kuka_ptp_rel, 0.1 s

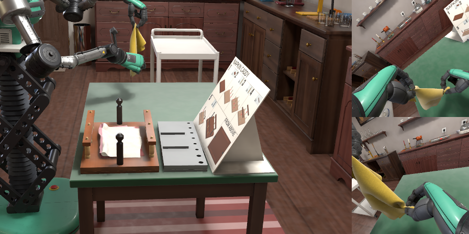R joints 28 29 -56 99 18 -31 87, 470 62 896, 8 80 -59, 100 -9 1, 0, tips 13 34 125, 21 48 121, 4 50 121, -10 38 59, -21 37 55. L joints 46 38 -36 116 39 -93 41, 480 141 1060, 0 -4 -100, -100 9 0, 0, tips 12 -35 125, 21 -48 121, 4 -49 120, -10 -38 58, -21 -37 55. Torso joints 323. Base. Camera 370 -1967 1406, 13 93 -34, 99 -13 3

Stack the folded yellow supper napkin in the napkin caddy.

R: PTP_REL {A1 0.04, A2 -0.06, A3 -0.06, A4 -0.27, A5 0.34, A6 0.36, A7 0.03}
L: PTP_REL {A1 0.09, A2 -0.11, A3 -0.07, A4 -0.03, A5 -0.04, A6 -0.09, A7 0.05}
